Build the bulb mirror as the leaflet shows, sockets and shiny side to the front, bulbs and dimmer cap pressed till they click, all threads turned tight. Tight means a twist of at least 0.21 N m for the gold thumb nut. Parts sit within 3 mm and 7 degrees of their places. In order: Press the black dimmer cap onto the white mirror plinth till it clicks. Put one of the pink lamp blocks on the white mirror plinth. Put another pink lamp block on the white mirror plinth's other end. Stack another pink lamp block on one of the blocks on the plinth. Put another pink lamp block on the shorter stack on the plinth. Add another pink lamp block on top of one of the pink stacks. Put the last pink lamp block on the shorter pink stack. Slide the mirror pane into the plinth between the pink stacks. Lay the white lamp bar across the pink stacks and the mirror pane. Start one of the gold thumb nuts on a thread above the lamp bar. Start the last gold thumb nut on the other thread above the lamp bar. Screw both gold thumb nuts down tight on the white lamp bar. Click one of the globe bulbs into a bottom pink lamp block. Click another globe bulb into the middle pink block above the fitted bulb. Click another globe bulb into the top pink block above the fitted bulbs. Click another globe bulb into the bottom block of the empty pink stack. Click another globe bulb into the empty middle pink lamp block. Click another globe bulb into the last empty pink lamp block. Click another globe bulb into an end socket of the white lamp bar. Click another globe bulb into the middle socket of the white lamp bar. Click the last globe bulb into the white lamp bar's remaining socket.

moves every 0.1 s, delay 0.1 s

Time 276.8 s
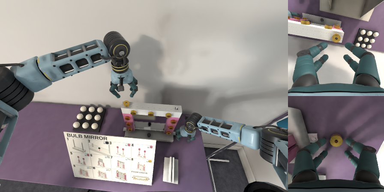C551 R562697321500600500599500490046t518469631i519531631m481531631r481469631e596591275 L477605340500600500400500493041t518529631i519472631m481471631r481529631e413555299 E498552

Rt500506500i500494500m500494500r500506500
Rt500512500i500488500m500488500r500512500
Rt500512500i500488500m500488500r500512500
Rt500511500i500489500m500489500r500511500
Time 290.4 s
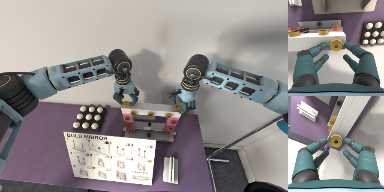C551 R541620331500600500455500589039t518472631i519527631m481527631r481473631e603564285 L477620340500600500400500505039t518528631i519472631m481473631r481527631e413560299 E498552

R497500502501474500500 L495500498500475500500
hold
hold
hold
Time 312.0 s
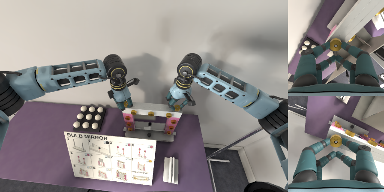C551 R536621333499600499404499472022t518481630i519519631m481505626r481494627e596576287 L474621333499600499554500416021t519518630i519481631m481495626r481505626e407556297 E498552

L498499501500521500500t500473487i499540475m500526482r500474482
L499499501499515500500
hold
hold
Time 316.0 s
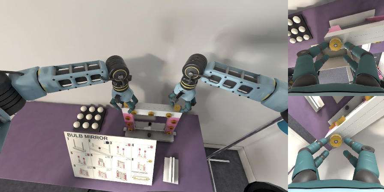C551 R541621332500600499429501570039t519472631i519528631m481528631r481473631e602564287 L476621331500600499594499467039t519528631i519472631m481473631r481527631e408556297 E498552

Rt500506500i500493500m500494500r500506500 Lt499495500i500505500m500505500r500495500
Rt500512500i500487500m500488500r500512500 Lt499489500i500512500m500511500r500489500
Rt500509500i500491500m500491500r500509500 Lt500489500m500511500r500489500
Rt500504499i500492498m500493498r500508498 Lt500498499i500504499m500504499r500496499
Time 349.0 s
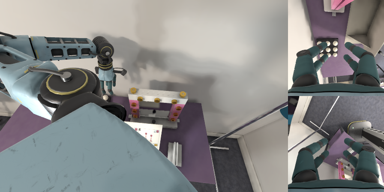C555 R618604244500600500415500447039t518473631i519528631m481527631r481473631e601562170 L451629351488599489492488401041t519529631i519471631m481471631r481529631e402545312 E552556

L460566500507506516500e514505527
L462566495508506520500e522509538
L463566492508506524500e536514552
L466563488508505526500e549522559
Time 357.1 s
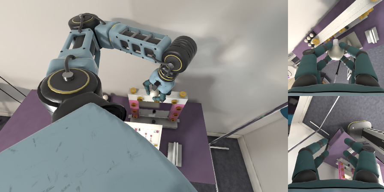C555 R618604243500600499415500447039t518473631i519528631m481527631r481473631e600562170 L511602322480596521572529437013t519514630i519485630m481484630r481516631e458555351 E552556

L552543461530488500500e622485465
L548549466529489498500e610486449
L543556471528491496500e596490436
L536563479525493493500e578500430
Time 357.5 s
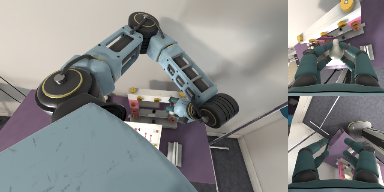C555 R617604243500600499415500447039t518473631i519528631m481527631r481473631e600562170 L530616309473583549580547463013t519514630i519485630m481484630r481515630e500551342 E552556

L528569486522495491500e555520437
L519572494517497490500
L511576500513499489500e514553463
L504576506510500489500
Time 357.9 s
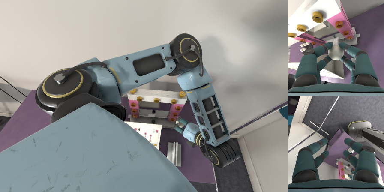C555 R617605244500600500415500447039t518473631i519528631m481527631r481473631e599562171 L540636304474570567585550481013t519514630i519485630m481484630r481515630e522557320 E552556

L499577509508500490500e493558475
L497573510506501490500e483560480
L496567509504501491500e475561483
L495555508503501493500e474551484
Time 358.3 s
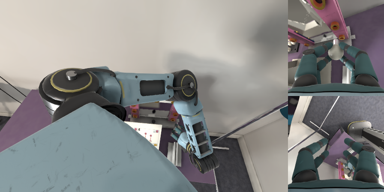C555 R617604243500600500415500447039t518473631i519528631m481527631r481473631e600562170 L542665307481562576591540489013t519514630i519485630m481484630r481515630e521577309 E552556

L495542507503501495500e478538485
L495525505
hold
hold
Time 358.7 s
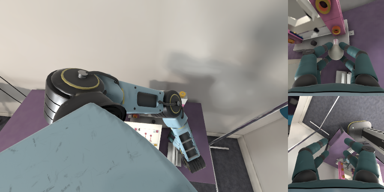C555 R617604243500600500415500447039t518473631i519528631m481527631r481473631e600562170 L542681309486560579593535490013t519514630i519485630m481484630r481515630e514592304 E552556

hold
hold
hold
hold
L498500501
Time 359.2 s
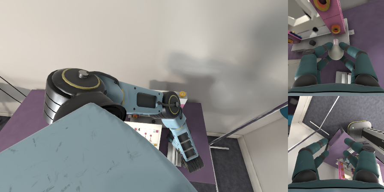C555 R617604244500600500415499447039t518473631i519528631m481527631r481473631e600562170 L541682309486560579593534490013t519514630i519485630m481484630r481515630e513592304 E552556

L498501501
hold
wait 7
L499499509500501499500
L499499518501502499500
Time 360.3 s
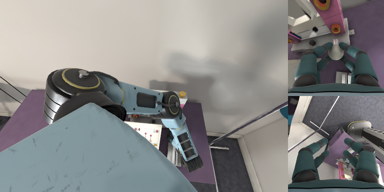C555 R617604244500600500415500447039t518473631i519528631m481527631r481473631e600562170 L541682310486560579593534490013t519514630i519485630m481484630r481515630e513592304 E552556

L499499523501503500500
L499500521
L500500516
L500500512
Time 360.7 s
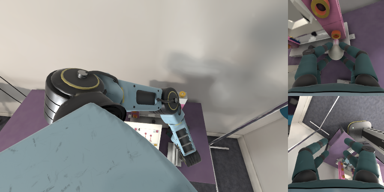C555 R617604244500600500415500447039t518473631i519528631m481527631r481473631e600562170 L542682316489560579593534487013t519514630i519485630m481484630r481515630e513591308 E552556

hold
L499499503
hold
hold
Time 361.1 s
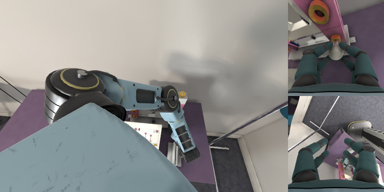C555 R617604243500600500415500447039t518473631i519528631m481527631r481473631e600562170 L542682319489560580593535487013t519514630i519485630m481484630r481515630e512590309 E552556

L499499504t500490496i500517493m500519492r500481491
L500500507t500482492i500528485m500530484r500470483
L500500509t499479489i500532481m500534480r500466479
L499501509i500532481
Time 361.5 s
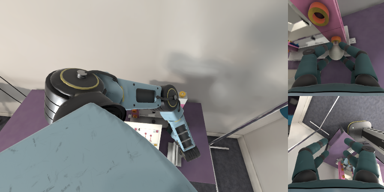C555 R617604243500600500415500447039t518473631i519528631m481527631r481473631e600562170 L542682320489560580593535487011t520513630i519486630m481485630r481515630e512590310 E552556

L499501509r500466478
L499501511m500533480
L499502513
L499503515
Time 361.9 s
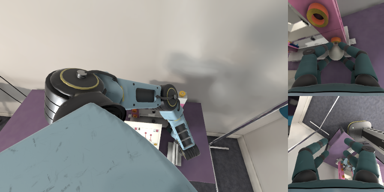C555 R617604244500600500415500447039t518473631i519528631m481527631r481473631e600562172 L542682322489560579593535487010t519512629i519486630m481485630r481514630e512590312 E552556

L499503515i500532480m500533479r500467480
hold
hold
hold
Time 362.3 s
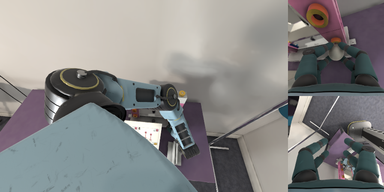C555 R617604245500600500415500447039t518473631i519528631m481527631r481473631e600562173 L543682323489560579593534487010t519512629i519487629m481486630r481515630e512590313 E552556

L499501506
L499499499
L499499498
L498499498
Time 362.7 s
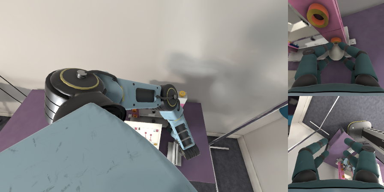C555 R617604244500600500415500447039t518473631i519528631m481527631r481473631e600562172 L542682322489560580593534487010t519512629i519487629m481486630r481515630e512590311 E552556

hold
hold
hold
Lt499484493i500525487m500526486r500474486
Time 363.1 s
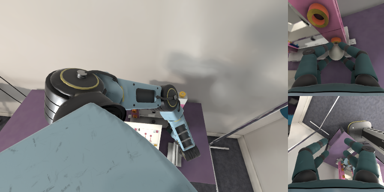C555 R617604243500600500415500447039t518473631i519528631m481527631r481473631e600562170 L542682321489559580593534487010t519513629i519487629m481486630r481515630e512590310 E552556

L499500500t500495498i500509497m500509497r500491497
Lt500501500i500499500m500499500r500501500
Lt500503500i500497500m500497500r500503500
Lt499504500i500496500m500496500r500504500
Lt499512501i500489500m500489500r500511500
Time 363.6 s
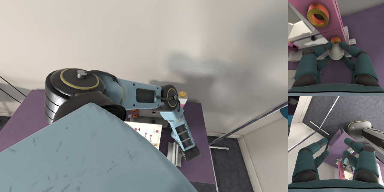C555 R617604243500600500415500447039t518473631i519528631m481527631r481473631e600562170 L542682321489559580593535487015t520515629i519484630m481483631r481517631e512590310 E552556

Lt499514501i500487501m500488500r500511500
Lt499510501i500490501m500491500r500507500
Lt500503501i500496501m500497501
hold
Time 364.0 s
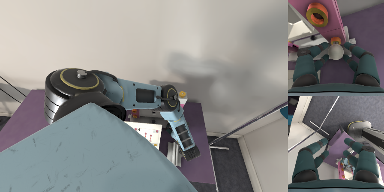C555 R617604243500600500415499447039t518473631i519528631m481527631r481473631e600562170 L542682321489560579593535487039t519528630i519472631m481473631r481527631e512590310 E552556

Lt500499500i500501500m500501500
L499498499t500501500i500499500m500499500r500501501
L500491490i500499500
L502482479r500501500
L504468471497500501500
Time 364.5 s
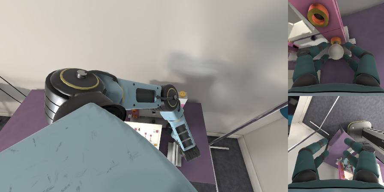C555 R617604243500600500415499447039t518473631i519528631m481527631r481473631e600562170 L542681320489560580593535487041t519529631i519471631m481472631r481528631e512590310 E552556

L505456469493499503500
L505442474486497506500
L504433480481496509500
L504427485478496510500
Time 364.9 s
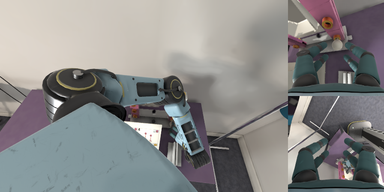C555 R617604244500600500415500447039t518473631i519528631m481527631r481473631e600562170 L544668310486565575592536485042t519529631i519471631m481471631r481529631e516582315 E552556

L503425488476497510500e494452536
L497424492475499510500e487450537
L491424498473502510500e475456540
L481427507471507509500e458464545
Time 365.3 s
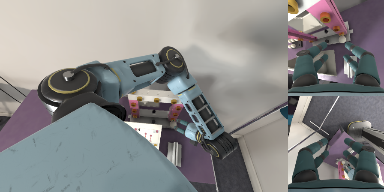C555 R617604243500600500415499447039t518473631i519528631m481527631r481473631e600562170 L545643304476581554588541477042t519529631i519471631m481471631r481529631e514566328 E552556

L472432518470511507500e441469548
L462440528470515504500e426472546
L455448535472518501500
L451454540473520499500
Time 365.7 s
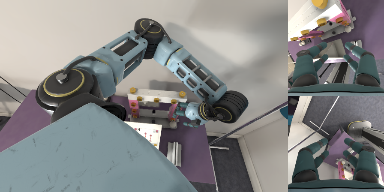C555 R617604243500600500415499447039t518473631i519528631m481527631r481473631e600562170 L537620308473593526581537453042t519529631i519471631m481471631r481529631e496554344 E552556

L449459543475521497500
L447464543477523496500
L444468543479524494500
L441475543482527493500
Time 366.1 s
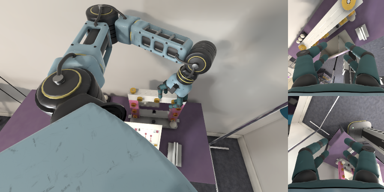C555 R617605243500600500415499447039t518473631i519528631m481527631r481473631e600562170 L521605322480598503566516427042t519529631i519471631m481471631r481529631e462548352 E552556

L438482542486529493500
L435491539491532493500
L434499536496533493500
L433508533500533494500e438505454
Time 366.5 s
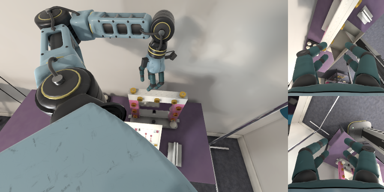C555 R618604243500600500415499447039t518473631i519528631m481527631r481473631e600562170 L501598337487599490538495408042t519529631i519471631m481471631r481529631e432548344 E552556

Re500502502 L433515531503532495500e446506449
L434523529504529497500e456506449
L436529526504526499500e463502450
L439538523503521502500e473498460
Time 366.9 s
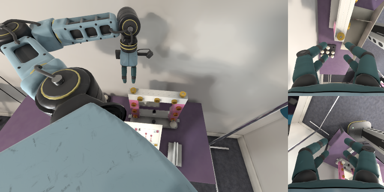C555 R618604243500600499415499447039t518473631i519528631m481527631r481473631e600562170 L479602349492600495501495400042t519529631i519471631m481471631r481529631e411550327 E552556

Re500501501 L442543521502516504500e482496468
L445549519501511505500e489496480
L448553517500508506500e493495488
L450556515500505507500e498497498
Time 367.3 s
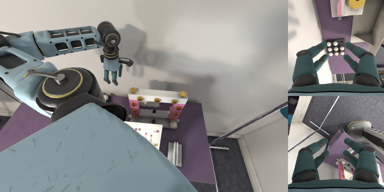C555 R618604244500600500415500447039t518473631i519528631m481527631r481473631e601563171 L459616357489599499480496402042t519529631i519471631m481471631r481529631e404549315 E552556

L452557513501503508500e503498506
L455560511502502510500e507499515
L457563508503501513500e512502523
Re501496501 L462565504505499516500
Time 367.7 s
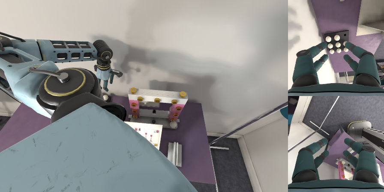C555 R618604244500600500415500447039t518473631i519528631m481527631r481473631e601563170 L443636362480598499476494403042t519529631i519471631m481471631r481529631e404548316 E552556

L467566501507498519500
L473563497508497521500e545509555
L479559495508496521500
L485550492507496519500
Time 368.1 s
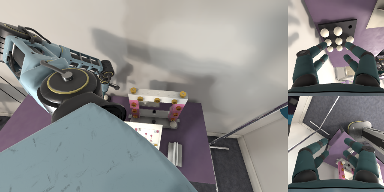C555 R618604244500600499415500447039t518473631i519528631m481527631r481473631e601562170 L431659364460592504479496402042t519529631i519471631m481471631r481529631e414550330 E552556

L491539493506497515500e545527529
L495523494504498509500
L498511495502499504500
hold
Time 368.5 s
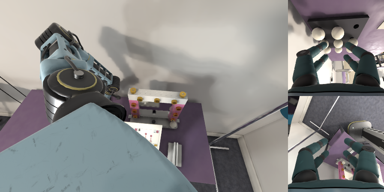C555 R618604243500600499415500447039t518473631i519528631m481527631r481473631e600562170 L426673362443582509484499401042t519529631i519471631m481471631r481529631e430559342 E552556

hold
hold
hold
hold
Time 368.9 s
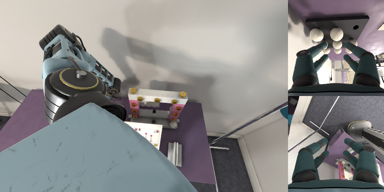C555 R618604243500600499415500447039t518473631i519528631m481527631r481473631e601562170 L427674362442581509484499401042t519529631i519471631m481471631r481529631e431560343 E552556

hold
L500499498
hold
hold
hold
